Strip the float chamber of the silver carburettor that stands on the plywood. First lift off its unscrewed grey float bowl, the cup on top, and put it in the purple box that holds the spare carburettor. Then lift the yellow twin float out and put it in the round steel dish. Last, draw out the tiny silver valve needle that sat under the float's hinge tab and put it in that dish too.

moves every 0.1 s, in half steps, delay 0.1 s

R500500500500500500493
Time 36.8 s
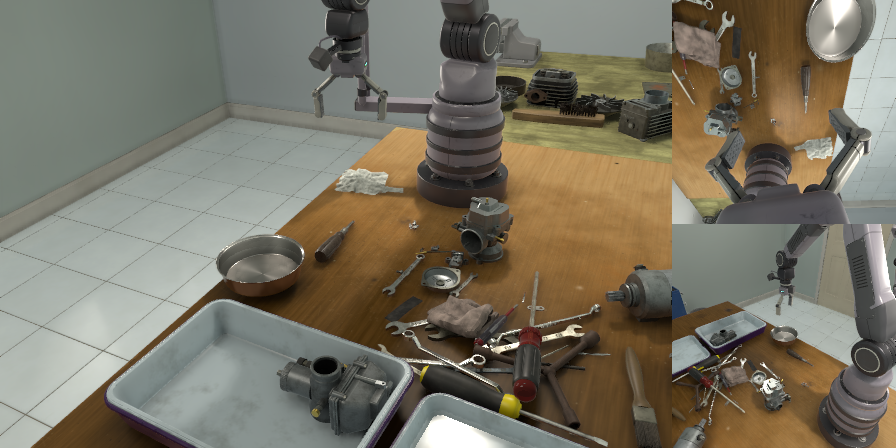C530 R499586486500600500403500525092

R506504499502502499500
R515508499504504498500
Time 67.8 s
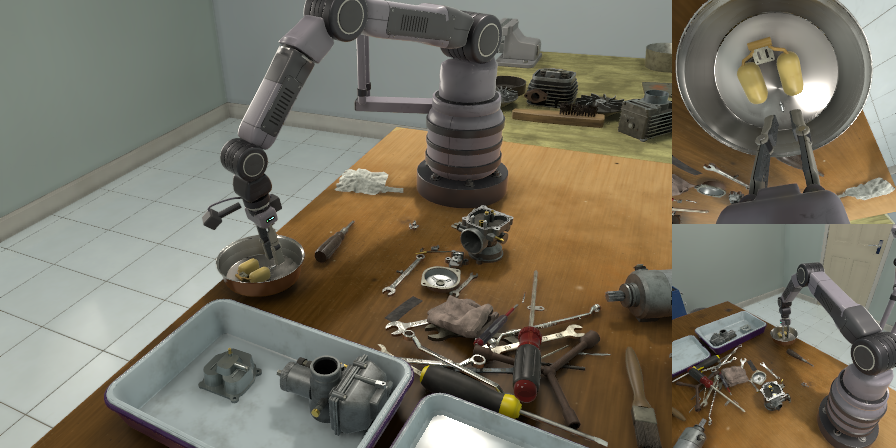C530 R461646481513599511435500576019

R500428500
R500424500
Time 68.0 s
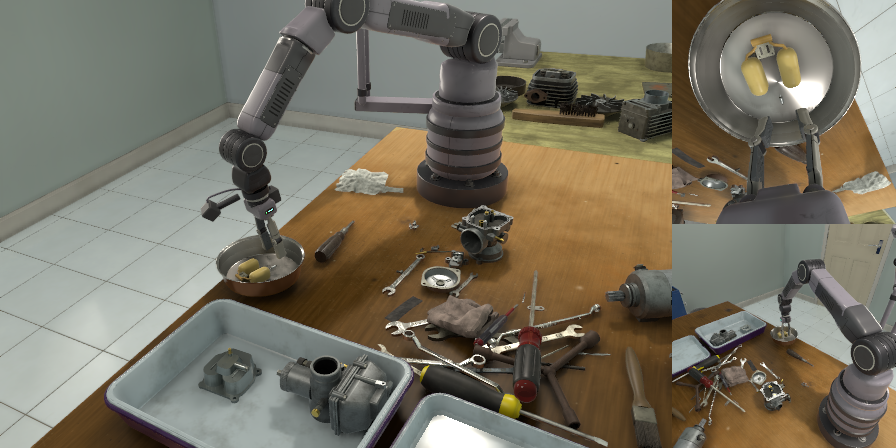C530 R461641481513599511435500576030

R500434500
R500454500
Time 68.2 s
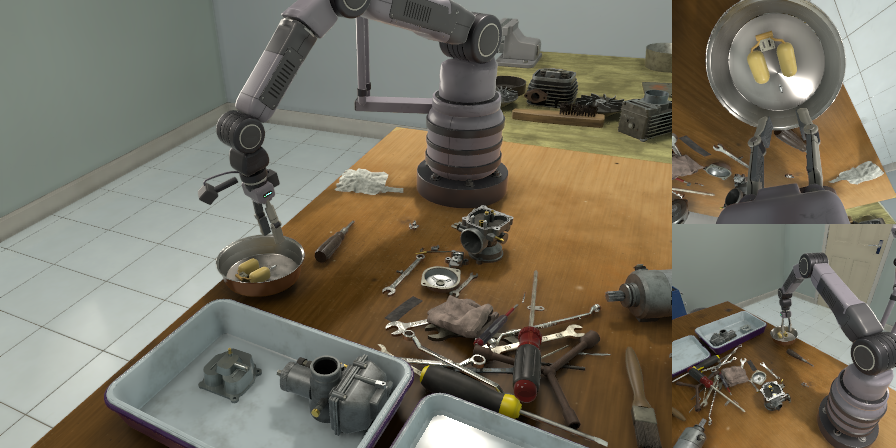C530 R461633481513599511435500576030

R500474500
hold
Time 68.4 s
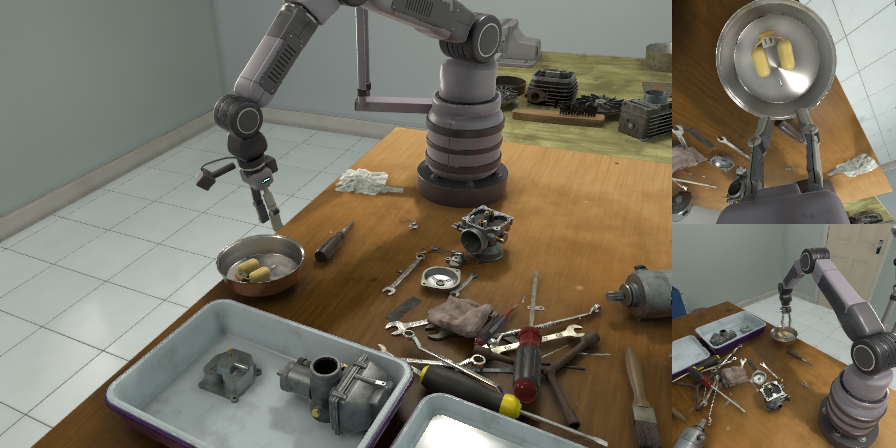C530 R461627481513599511435500576030

hold
hold
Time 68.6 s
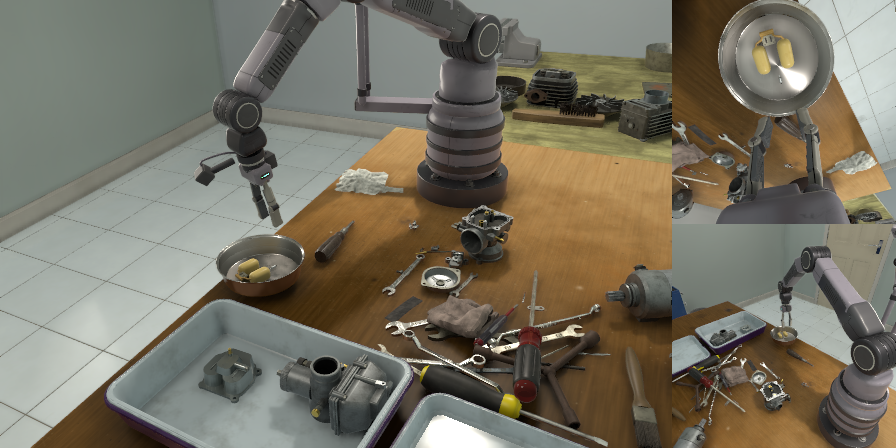C530 R461626481513599511435500576030

hold
hold
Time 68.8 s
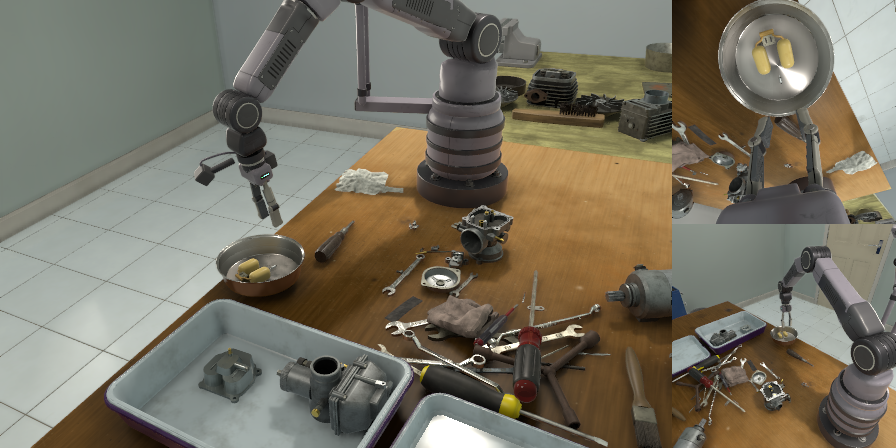C530 R461626481513599511435500576030

hold
hold
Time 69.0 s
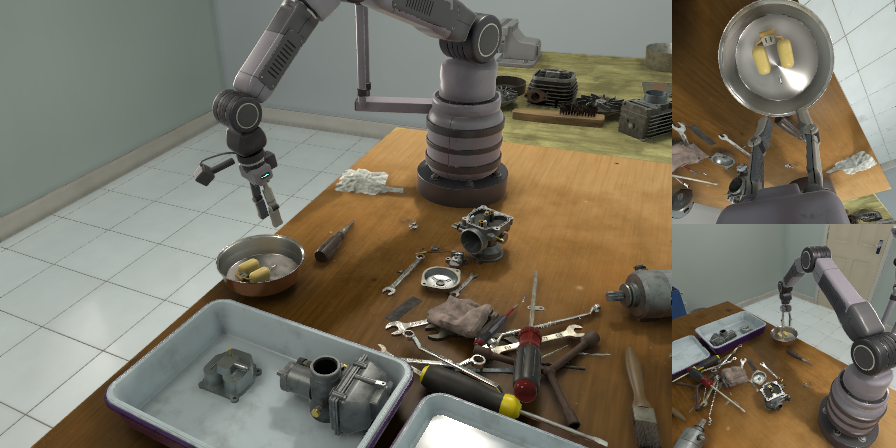C530 R461626481513599511435500576030

hold
hold
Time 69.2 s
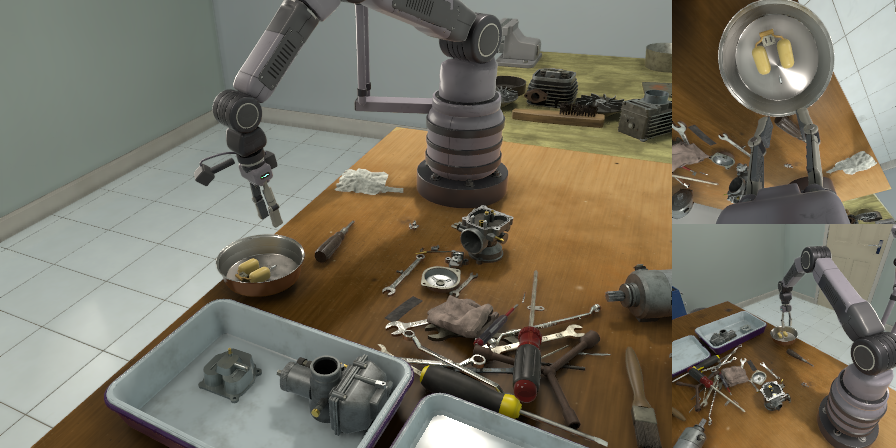C530 R461626481513599511435500576030

hold
hold
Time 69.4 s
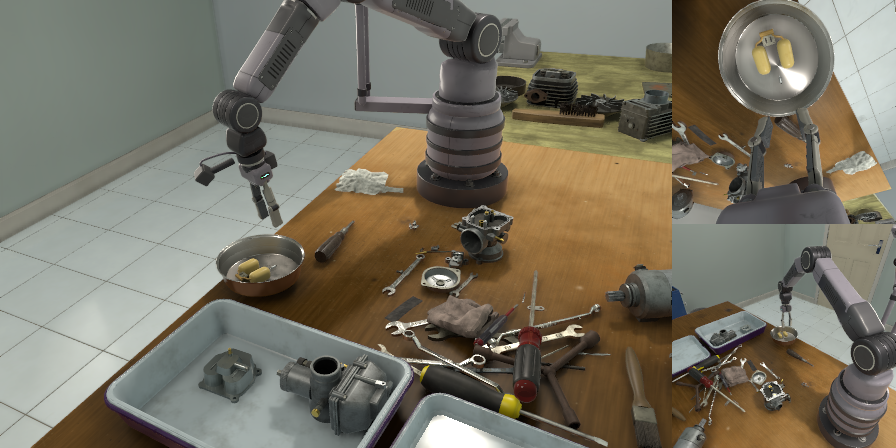C530 R461626481513599511435500576030

done
